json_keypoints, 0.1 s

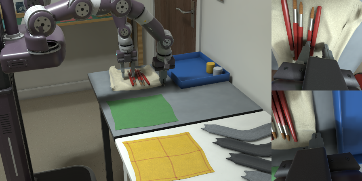R 581 -71 20, 0 21 -98, 100 0 0, 2. L 440 41 27, 0 -2 -100, -99 11 -1, 38. Base. Camera 70 -1647 766, 21 88 -43, 97 -25 -5
{"right": {"points": [581.6, -96.1, 137.5, 570.5, -70.8, 20.2, 592.3, -70.7, 20.2]}, "left": {"points": [439.8, 43.9, 146.8, 411.7, 44.7, 26.6, 469.1, 38.2, 27.0]}, "base": [0.0, 0.0, 0.000]}

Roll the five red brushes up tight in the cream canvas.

{"right": {"points": [581.7, -96.1, 137.1, 571.2, -70.8, 19.8, 591.9, -70.7, 19.8]}, "left": {"points": [446.7, 42.1, 149.0, 419.6, 42.4, 29.0, 473.1, 36.5, 29.0]}}
